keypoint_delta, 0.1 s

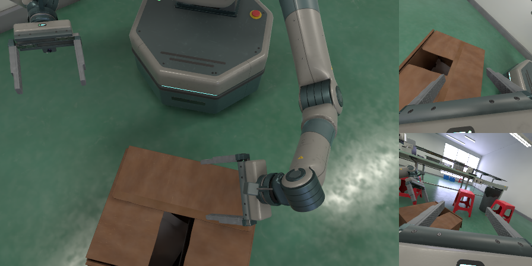R -339 634 440, 27 7 -96, -95 -15 -28, 128. L 33 811 239, -69 69 21, -10 -37 92, 128. Camera 1231, 1 90 44, 100 -1 0

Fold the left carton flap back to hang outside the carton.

R500500500500500500500500500 L451534469527493527511518537
